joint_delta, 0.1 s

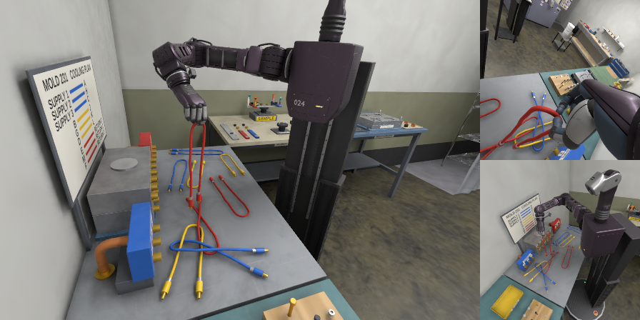R joints 103 82 -103 117 122 -67 -55, 361 -242 362, -3 1 -100, 11 99 0, 2, tips 14 26 91, 16 43 92, 6 38 52, -9 36 47, -18 35 43. Torso joints 844. Base. Camera 818 218 572, -75 -49 -44, -57 82 7

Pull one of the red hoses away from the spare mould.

R500500500500500500500498t501511495i502488492m500500500r500500500l500500500 B500500500
